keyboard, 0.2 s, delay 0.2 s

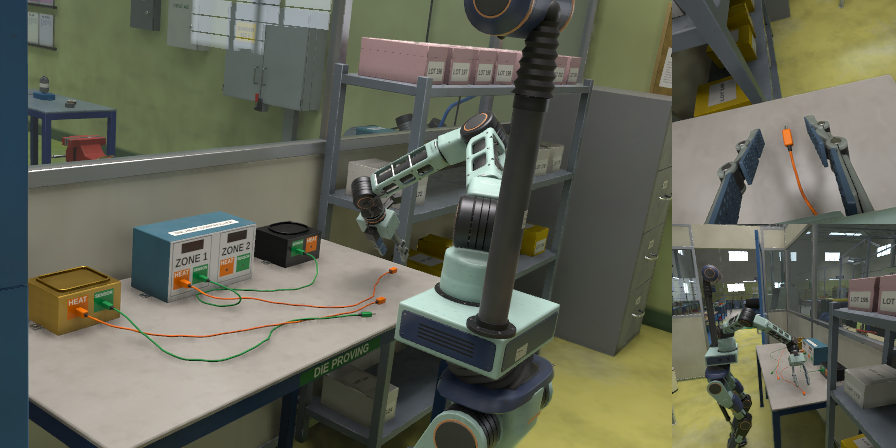R 233 625 2036, 40 71 58, 83 0 -57, 60. Base. Camera 1515, 3 27 96, 99 -11 0

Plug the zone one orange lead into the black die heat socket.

> d2 f18 w3 e1 x24
